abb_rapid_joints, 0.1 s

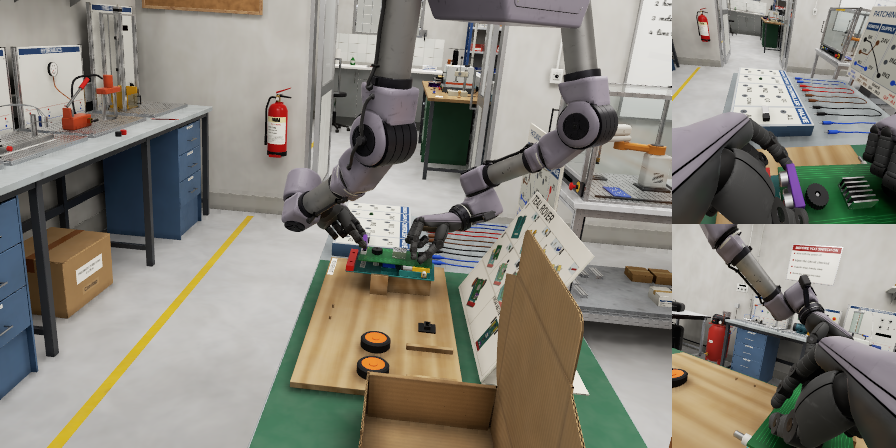R joints -24 2 84 80 -66 -86, 180 -51 109, -11 61 -79, 60 67 44, 0, tips 15 37 123, 21 56 125, 5 43 74, -11 40 66, -27 38 59. L joints -2 -1 57 -124 65 125, 304 12 123, -48 -46 -75, -75 66 8, 26, tips 16 -18 124, 23 -72 126, 5 -45 63, -12 -43 56, -28 -40 51. Torso joints 789. Base. Camera -646 940 597, 71 -63 -31, -65 -76 6
T_ROB_R: MoveAbsJ [-23.9,1.6,84.3,79.9,-65.7,-85.8], vmax, fine, tool0;
T_ROB_R: g_MoveTo 0.0;
T_ROB_R: Set_thumb [15.1,37.0,123.4];
T_ROB_R: Set_index [21.2,56.0,125.3];
T_ROB_R: Set_middle [5.0,43.3,74.0];
T_ROB_R: Set_ring [-11.3,39.9,65.9];
T_ROB_R: Set_little [-27.0,37.6,59.3];
T_ROB_L: MoveAbsJ [-1.8,-1.1,57.1,-123.9,64.5,124.7], vmax, fine, tool0;
T_ROB_L: g_MoveTo 25.8;
T_ROB_L: Set_thumb [15.9,-17.9,124.1];
T_ROB_L: Set_index [22.8,-72.4,125.6];
T_ROB_L: Set_middle [5.0,-45.0,62.9];
T_ROB_L: Set_ring [-11.8,-42.9,55.9];
T_ROB_L: Set_little [-27.7,-39.8,51.0];
Set_torso [788.8];
Set_base [0.0,0.0,0.0];

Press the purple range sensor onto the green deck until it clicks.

T_ROB_R: MoveAbsJ [-23.8,1.6,83.9,79.9,-65.5,-86.2], vmax, fine, tool0;
T_ROB_R: g_MoveTo 9.7;
T_ROB_R: Set_thumb [10.0,24.2,125.3];
T_ROB_R: Set_index [21.0,56.1,125.3];
T_ROB_R: Set_middle [5.0,43.2,73.9];
T_ROB_R: Set_ring [-11.5,40.5,65.1];
T_ROB_R: Set_little [-27.4,37.7,58.7];
T_ROB_L: MoveAbsJ [-2.5,-1.1,59.2,-124.6,65.3,126.0], vmax, fine, tool0;
T_ROB_L: g_MoveTo 10.4;
T_ROB_L: Set_thumb [18.3,-40.3,118.9];
T_ROB_L: Set_index [20.8,-50.4,119.5];
T_ROB_L: Set_ring [-11.6,-43.0,55.9];
T_ROB_L: Set_little [-27.5,-39.9,51.0];
Set_base [0.1,-0.1,0.0];
